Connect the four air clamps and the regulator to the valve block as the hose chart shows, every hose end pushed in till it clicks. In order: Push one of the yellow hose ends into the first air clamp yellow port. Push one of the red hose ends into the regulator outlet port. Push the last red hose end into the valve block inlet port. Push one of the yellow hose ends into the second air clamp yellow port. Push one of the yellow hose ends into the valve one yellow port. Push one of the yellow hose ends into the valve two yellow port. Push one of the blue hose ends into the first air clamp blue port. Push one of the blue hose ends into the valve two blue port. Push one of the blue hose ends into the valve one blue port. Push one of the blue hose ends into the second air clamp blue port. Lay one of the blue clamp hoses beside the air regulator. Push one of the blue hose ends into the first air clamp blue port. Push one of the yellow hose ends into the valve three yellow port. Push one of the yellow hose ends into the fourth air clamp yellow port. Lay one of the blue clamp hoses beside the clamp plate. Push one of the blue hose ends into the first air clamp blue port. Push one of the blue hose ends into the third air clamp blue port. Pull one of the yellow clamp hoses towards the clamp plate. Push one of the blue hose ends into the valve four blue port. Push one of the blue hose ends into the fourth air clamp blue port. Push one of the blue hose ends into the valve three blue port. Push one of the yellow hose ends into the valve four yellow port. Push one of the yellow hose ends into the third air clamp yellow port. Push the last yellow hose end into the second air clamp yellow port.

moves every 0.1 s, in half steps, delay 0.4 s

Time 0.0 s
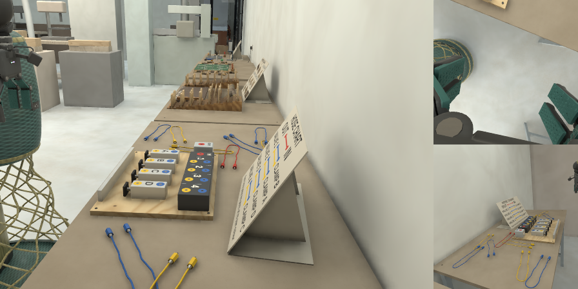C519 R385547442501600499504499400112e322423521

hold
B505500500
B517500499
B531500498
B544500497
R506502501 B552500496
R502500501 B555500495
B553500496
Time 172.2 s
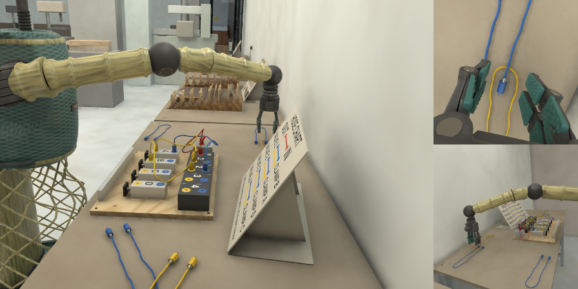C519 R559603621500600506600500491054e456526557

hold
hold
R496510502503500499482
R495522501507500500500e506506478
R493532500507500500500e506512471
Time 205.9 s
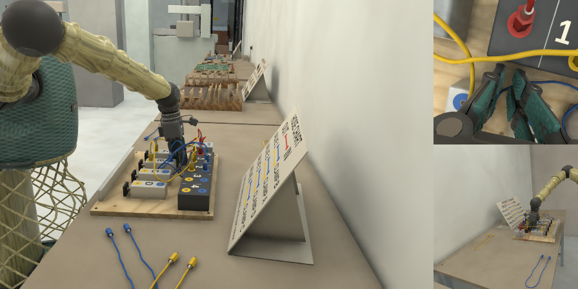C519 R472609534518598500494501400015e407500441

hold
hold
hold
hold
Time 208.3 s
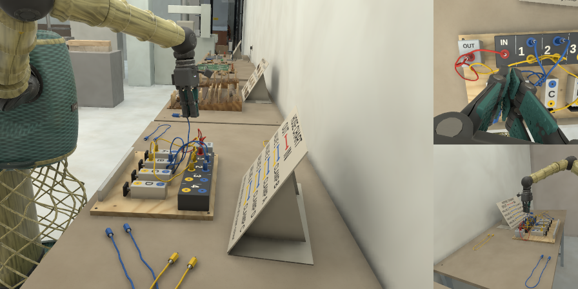C519 R482566536511599496465500406003e401482448

R502498501500502500500
R517498503500512500500
R537500509500524500500
R559502515502538501500e538488545
R574504517502550501500e550490556
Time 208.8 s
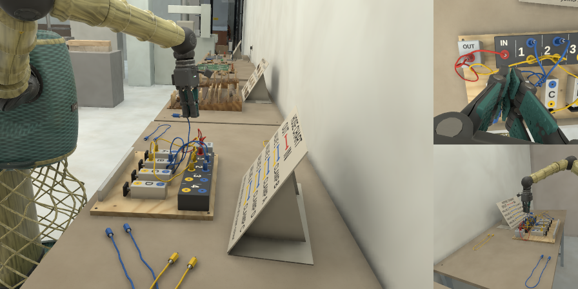C519 R482566536511599496465500406003e401482448

R579508516500556500500e553492563
R578514515500556500500e553496563
R577522512501554498500e551502562
R575530511501552498500e551508559
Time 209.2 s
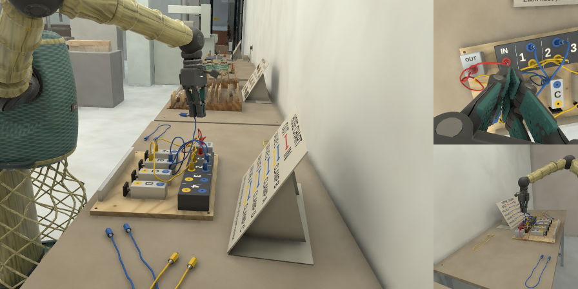C519 R489566538510599495449500414003e406480454

R571538511501548498500e550516556
R565546509499542497500e547520550
R550552507499534497500e542524539
R535560505501524498500e534526528
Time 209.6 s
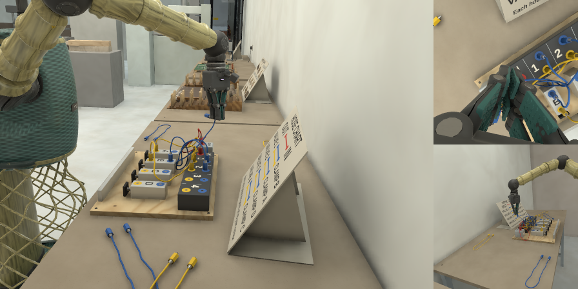C519 R506569541505600492419500442003e418479467

R518564502501514498500e526528516
R507562500e519526507
R501560498e516526500
R498560499e516526500
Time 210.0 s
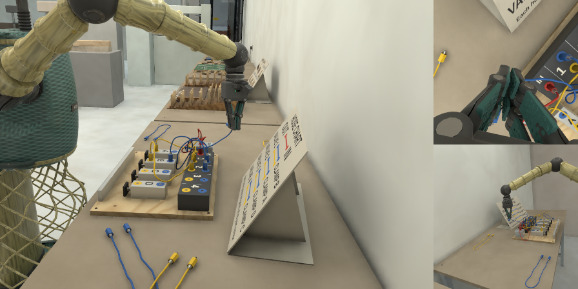C519 R520579542503599490404500470003e428484478

R499562497e515524502
R502558497e515526502
R500550496500500500500e513524498
R501540491e509520496
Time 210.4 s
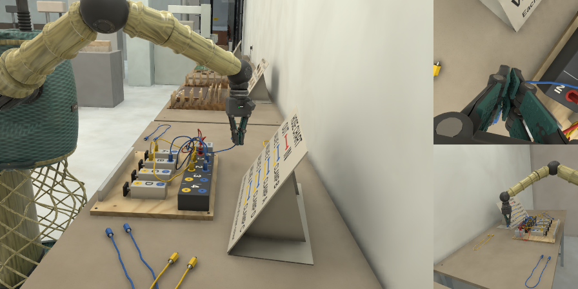C519 R523594542502599490403500476003e434491481

R502536489e507516497
R502532489e507516497
R502524492e505514496
R501518494500500500527
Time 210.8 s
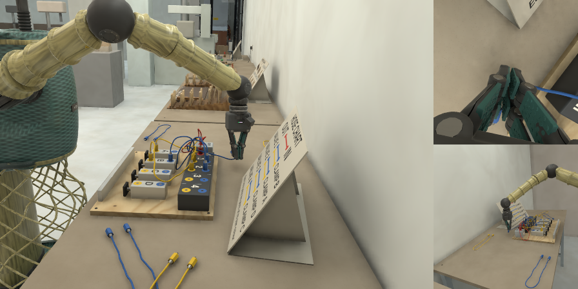C519 R523605542502599490403500476003e436495481

R499510497
hold
hold
R500498500
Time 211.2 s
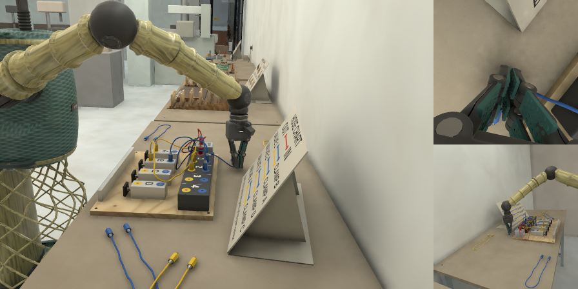C519 R524613539502599490403500476004e438499480

R500486500
R499470502500500500520
R496458514503500499500
R493458524504500500500e491484499
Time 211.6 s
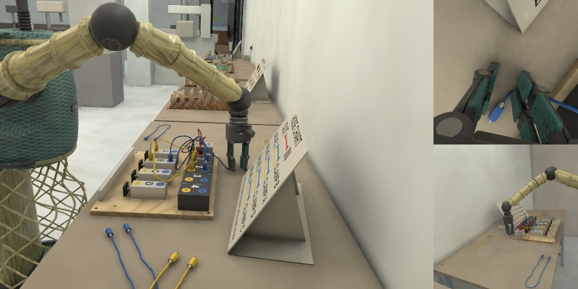C519 R523613539502599490403500476030e438499480

R494466529504500500500e496492500
R494478529503500502500
R496490518503500502500
hold
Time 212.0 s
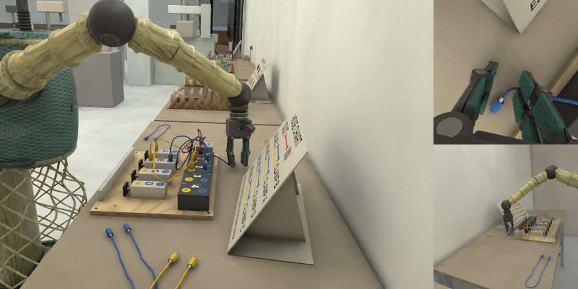C519 R523608540503600491403500476044e436496480

hold
hold
hold
hold
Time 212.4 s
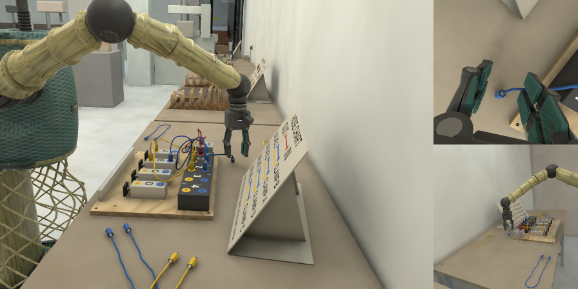C519 R522603545502600494403500476050e436495481

hold
R496488502502510501492
R492478505504524500500
R488480509507546500500e489484495
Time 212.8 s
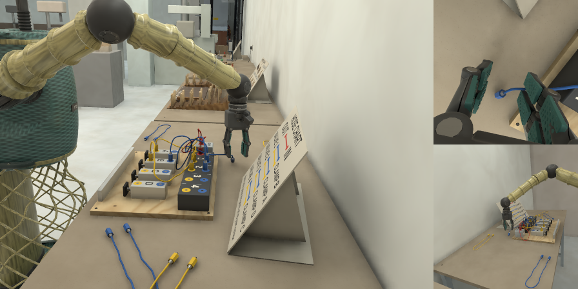C519 R522603545502600494403500476050e436495480

R484490511510564499500e490486494
R485500512512564500500
R489502510510552499500
R491500506505528499500
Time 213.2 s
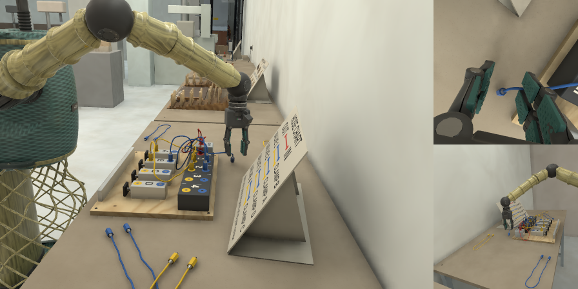C519 R521600546501600496401500489042e434492480

hold
R499500502500502500500
hold
hold
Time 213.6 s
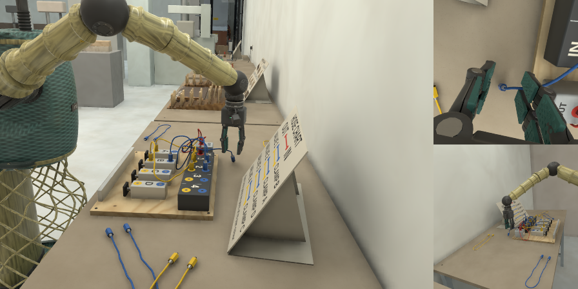C519 R518600548501600503404500528042e433490480

hold
R498484503493514503510
R496470510484528507500e505470545
R494474522480536509500e513470567
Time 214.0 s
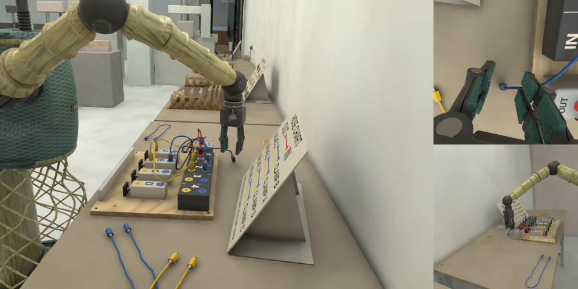C519 R518600548502600503405500532042e432489480

R492488528480538509500e516468585
R495496520487526506500e510476565
Re504490528
hold
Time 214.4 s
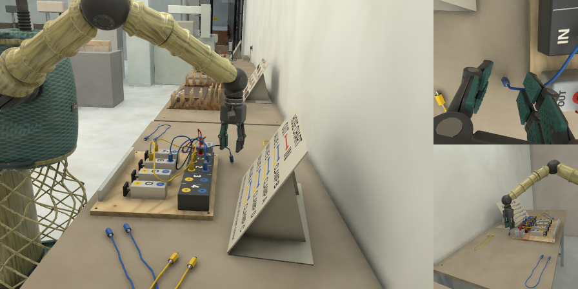C519 R518597549499600498409500542052e433486484

hold
hold
hold
hold
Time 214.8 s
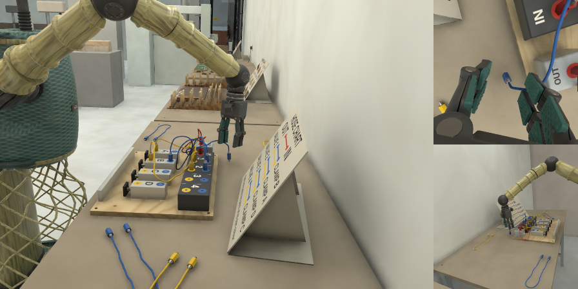C519 R517596553494599490419501558052e435481496

hold
hold
hold
R494508499499500502488e500496507
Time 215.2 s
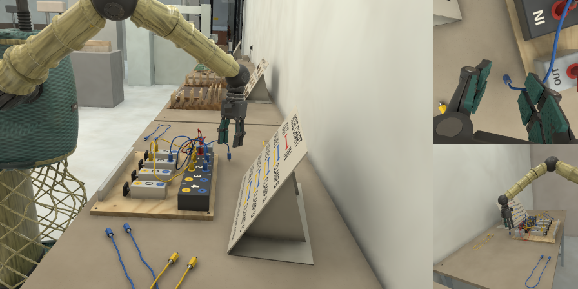C519 R517596553494599490418501558052e435481496

R490518496e500492516
R486528496499500502500e499486525
R482532496e501484533
R488534497497500501500e502486539
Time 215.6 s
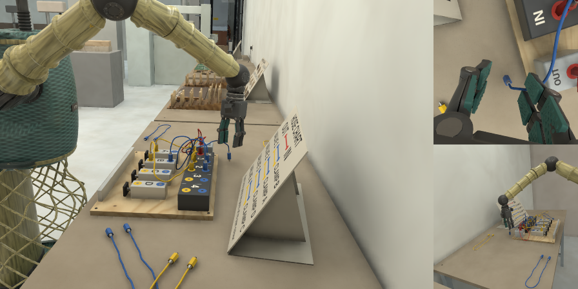C519 R517596552494599490418501558051e435481497

R494534499e505490541
R498528499e504494535
R498518499e503494525
Re502498513
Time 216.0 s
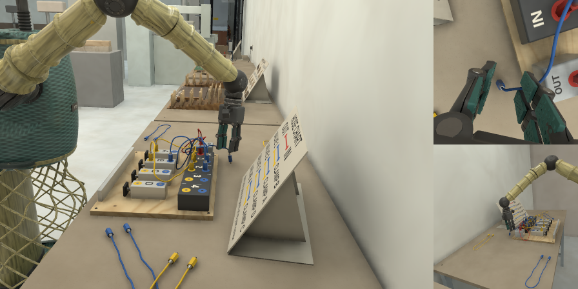C519 R513602551492599489418500558040e435478503

hold
R500500500
hold
hold
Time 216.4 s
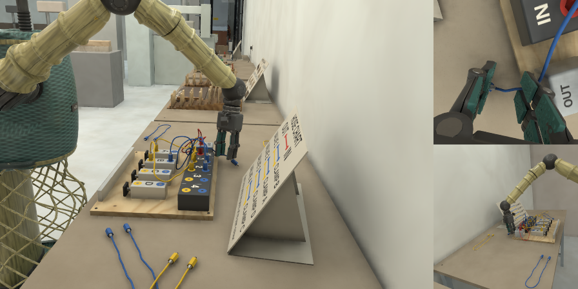C519 R513607551492599488418500558040e436477509

hold
R500494504503482499500
R502488508504460498500
R503482511505442499500e493500473
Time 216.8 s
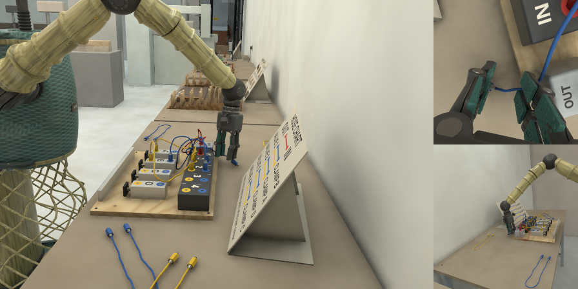C519 R513607551492599488418500558040e436477509

R502480515505432499500e493506461
R504478516505428499500e493508458
R501476517505426499500e493508461
R500470516504426500500e492506463
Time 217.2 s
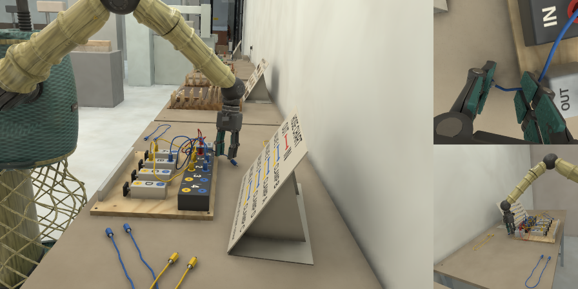C519 R513606552494599489411500546040e435477507

R497462517502430501500e489502468
R497444512500452500500e483490473
R498428508500474500500e476480481
R498428503500488500500e477476488
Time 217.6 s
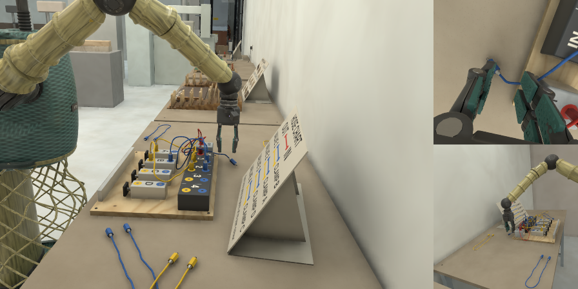C519 R514601555501600491400500494040e433478499

R499444502500494500500e483480494
R502470501e492488498
R500490500
R499500502
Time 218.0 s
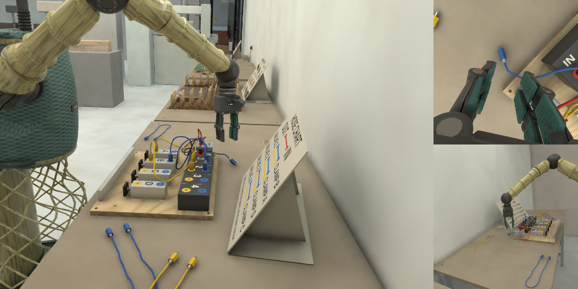C519 R514590558504600493409501458040e430476493

hold
hold
hold
R503502499500490500500
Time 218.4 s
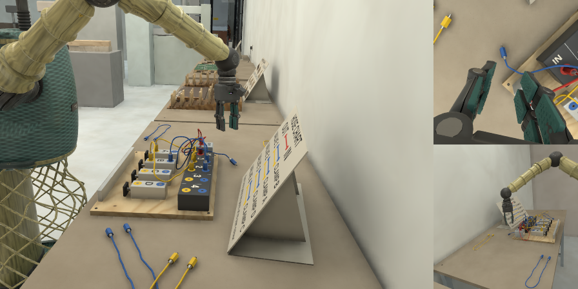C519 R513582558504600493411501455040e427473492

R504504500500476500500
R507506500500458500500e507522481
R509508501500442500500
R512510500500432500500e512536470
R512512503500430500500e513538468
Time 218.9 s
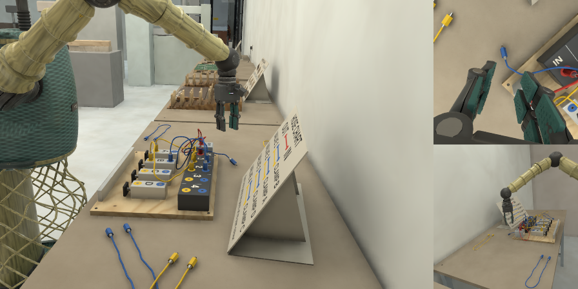C519 R514583558504600493413500451040e428473492

R510512504502428501500e512538470
R507512504502428501500e509536473
R508510502500428500500e508536475
R507512504500428500500e510536476
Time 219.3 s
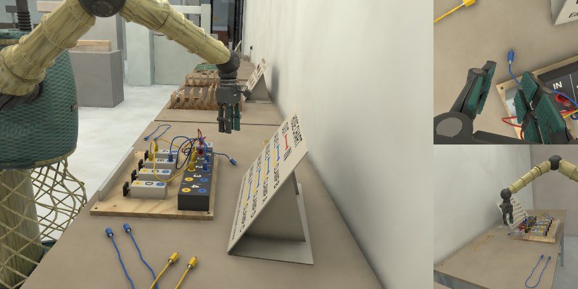C519 R516585558507600495443500418040e429479487

R504512505500428500500e509534477
R502512504500428500500e508534479
R501510505500428500500e507534481
R500512504500428500500e507534481
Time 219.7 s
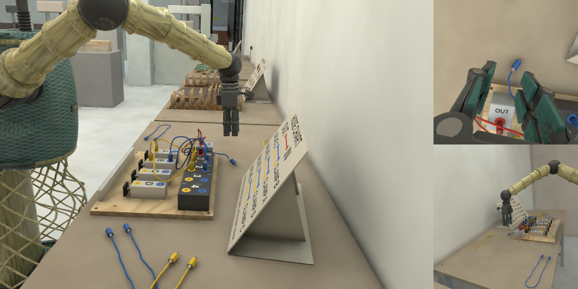C519 R518587559508600500493500400040e432487481

R498512503500428500500e507534481
R498512503500428500500e508534484
R497512501500428500500e507532485
R496512500500428500500e506530487
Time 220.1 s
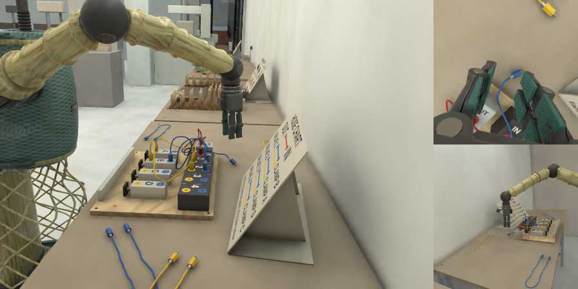C519 R518590560507600503546500411040e434494477

R494512499500428500500e506530487
R494512499499428502500e506528490
R495510497499428502500e505524491
R494512494500428500500e503526488
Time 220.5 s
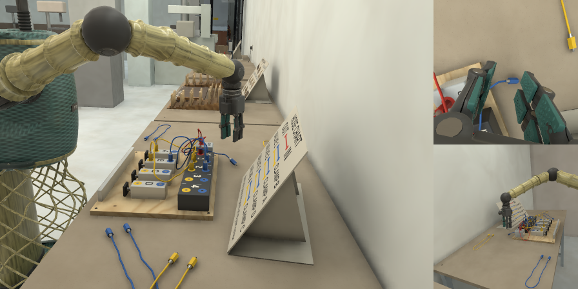C519 R518592560504600506585500448040e435502473

R493510493500428500500e503526488
R494512491500428500500e504526490
R496512491500428500500e502522492
R496514491500428500514e502522492
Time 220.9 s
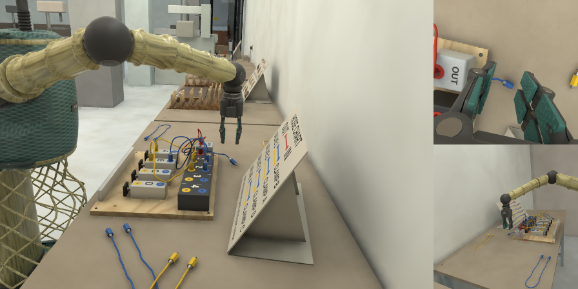C519 R517595559500600507600500499040e436508471

R496510488500428500500e502520492
R497510486500428500500e501520491
R497512486500430500500e503520495
R498510487500434500500e501518494
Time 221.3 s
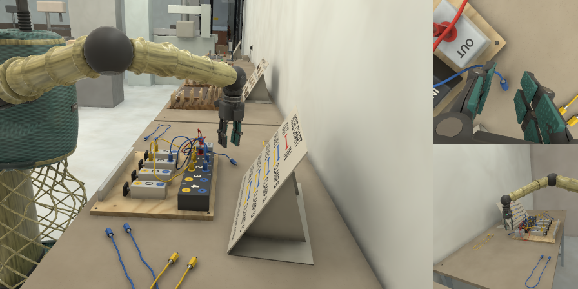C519 R515598557496600505582500557040e437514468

R501506491500450500500
R499506495500470500500
R498502499498486499500
R500500500
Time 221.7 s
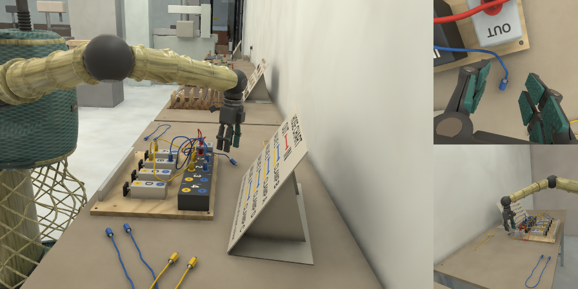C519 R515600554494600503548500588054e437517467

R499498502500500500500
R499500502
R500502500500500500476
R499510502501500503500
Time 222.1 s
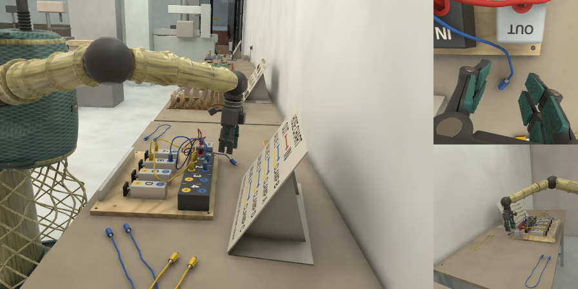C519 R515601553494600501529500596054e437519466

R497522505501500505500
R496534507502500508500
R496538507502500508500e510526506
R498534503e508526502
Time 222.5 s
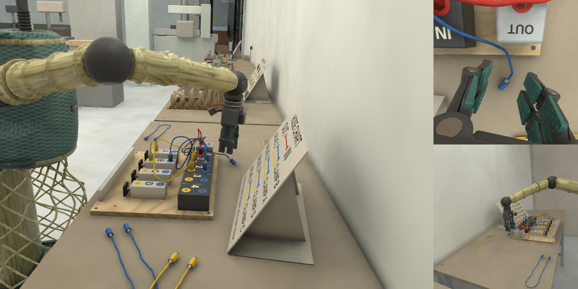C519 R515601553494600502529500596040e437519466

R499526502
R499516502
R499512502
hold
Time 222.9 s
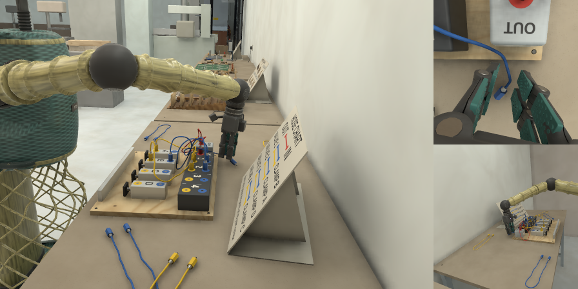C519 R514609554488599503529501596030e439523468

R500502500
R500500500500500500478
hold
hold
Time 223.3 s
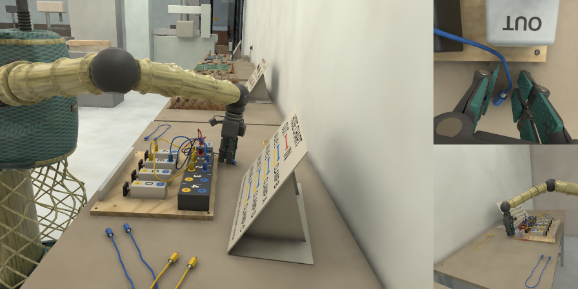C519 R514612554488599503529501596030e440525468

hold
hold
R499500502500500500494
hold
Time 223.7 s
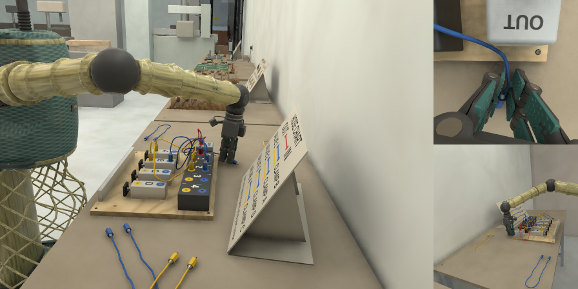C519 R514612554488599503529501596013e440525468

hold
hold
R500486500
R500468500
R496440500500504500500
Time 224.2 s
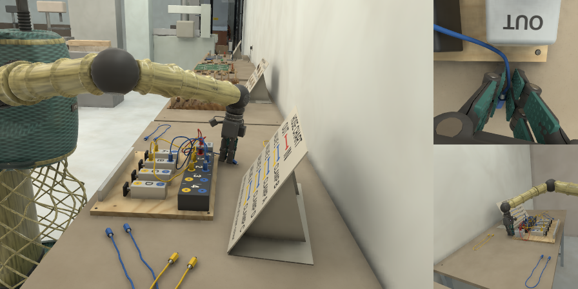C519 R514613554488599503529501596013e440525468

R489418498502508501500e484466488
R483402494501514503500e478462482
R476400490500522504500e473458479
R469398493501528505500e470456477
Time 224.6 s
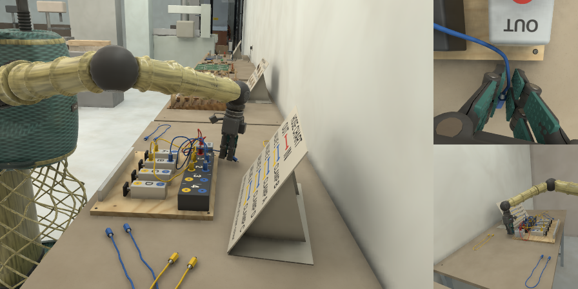C519 R514608554488599503529500596013e440524468

R460400492503532507500e466458472
R450408490505540510500
R437420492509548512500
R425436496512554515500
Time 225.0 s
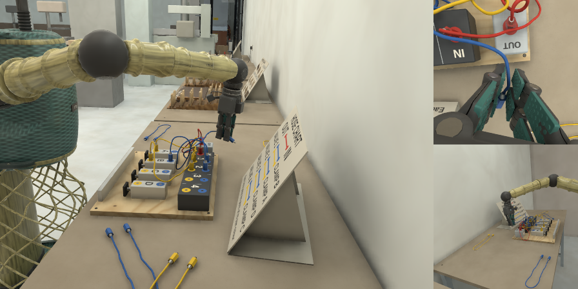C519 R509585552487599506544500590013e433513463

R416452503516558517500e441494436
R414476518520562517500e442508434
R416498530524562515500e441516436
R418520541526560511500e443522439
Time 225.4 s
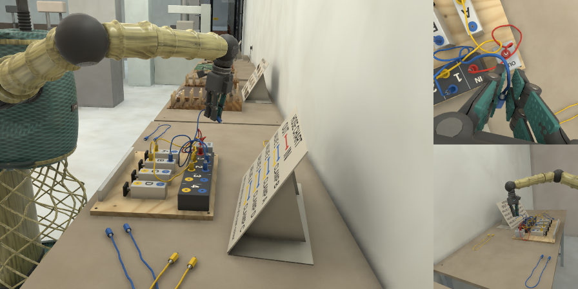C519 R498569551484598515568499573013e426506457

R425538546527556509500e448530443
R443558543526548507500e462534455
R459572536521540504500e474536465
R467576524515528502500
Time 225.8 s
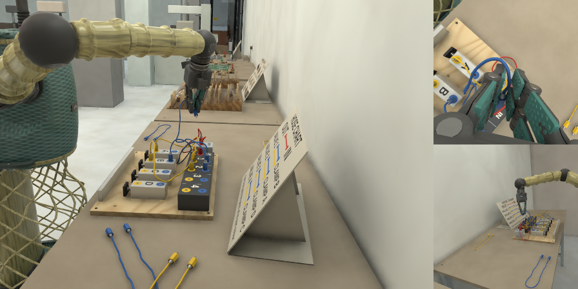C519 R480565555487592536593499536013e413506443

R469570516511516502500
R473556509506508501500
R480540506503504499500
R478550505
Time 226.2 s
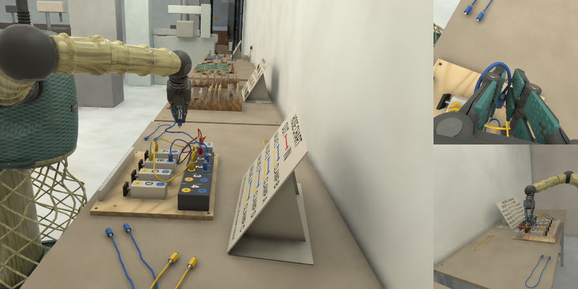C519 R469578563498585553600500504012e405512434

R473566502e501522494
R478558486e491528485
R488532467e473526474
R492506460
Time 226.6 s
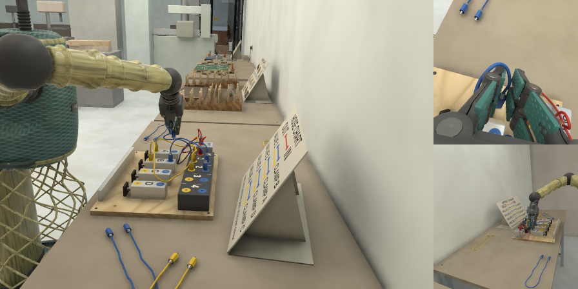C519 R464589565501582557600500498012e403517431

R496492465
R499482471497500501500
R500480474
R501482475
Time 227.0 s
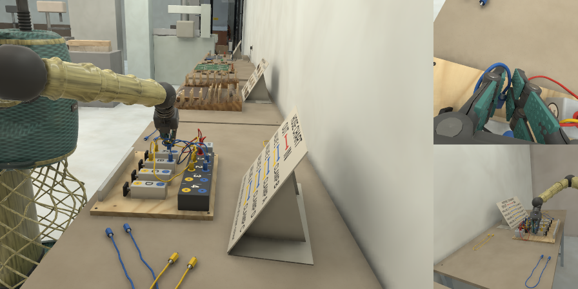C519 R460599561501582557600500498012e401522428

R501484479
R502478489496500500500
R504470493496504500500
R515466495498526499500
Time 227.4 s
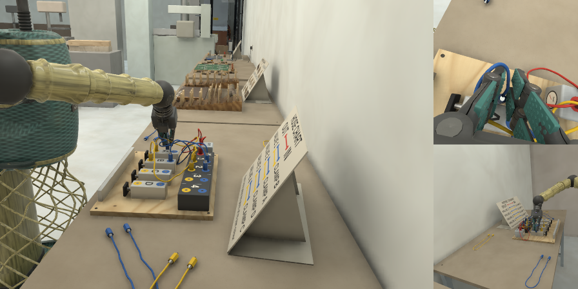C519 R459596555501582558600500498012e394523423

R525470490500548500500e476482493
R531482488500560500500e477480491
R532496487500562500500e487476499
R525506490500544500500
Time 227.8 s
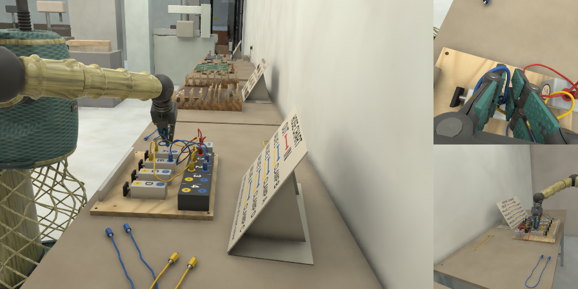C519 R460591553503583556600500494012e393521423

R519510493498524499500
R509508496498510499500
hold
R500500500
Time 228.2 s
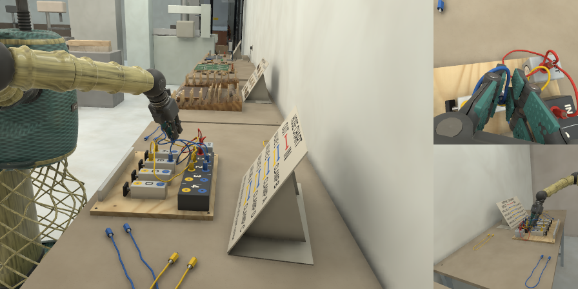C519 R467588550525583550589501454012e389517422

hold
hold
R501502503492500505500
R500506504482500510500
